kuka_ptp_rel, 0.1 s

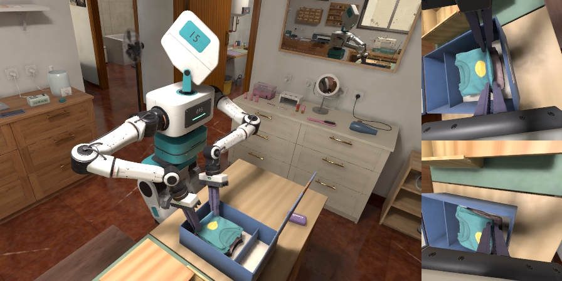R joints 73 88 -91 130 -113 54 -41, 401 -324 80, 38 16 -91, -92 6 -38, 7. L joints 80 -10 -96 88 56 -71 7, 409 -208 81, 34 -30 -89, -93 6 -37, 7. Torso joints 352. Base. Camera 839 -940 924, -47 73 -50, 82 58 6

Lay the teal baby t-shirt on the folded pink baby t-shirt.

R: GRIP(25.9)
L: GRIP(26.2)
